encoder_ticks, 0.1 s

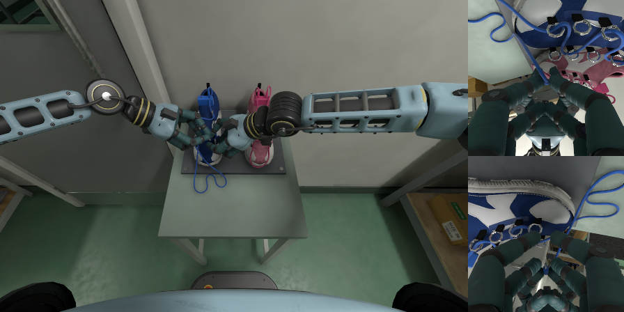R joints 97 35 -110 111 -99 27 79, 482 50 938, 24 67 -70, -96 8 -26, 10, tips 19 -13 131, 19 13 131, -19 13 131, -19 -13 131. L joints 92 62 -101 113 -58 41 20, 475 85 972, 12 -75 -65, 96 -8 27, 3, tips 19 10 131, 19 -9 131, -19 -7 130, -19 5 131. Torso joints 680. Base. Head 0 55. Camera 141 1 1369, 56 0 -83, 0 -100 0
3148,2447,796,3308,920,2361,2949,10,19,-13,131,19,13,131,-19,13,131,-19,-13,131,3096,2755,896,3334,1392,2512,2278,3,19,10,131,19,-9,131,-19,-7,130,-19,5,131,680,0,0,2048,2049,2673

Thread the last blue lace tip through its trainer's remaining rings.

3148,2449,796,3309,921,2361,2947,11,19,-13,131,19,14,131,-19,14,132,-19,-15,131,3096,2755,896,3333,1392,2512,2278,0,19,5,128,19,1,126,-19,1,126,-19,-5,126,680,0,0,2048,2049,2673
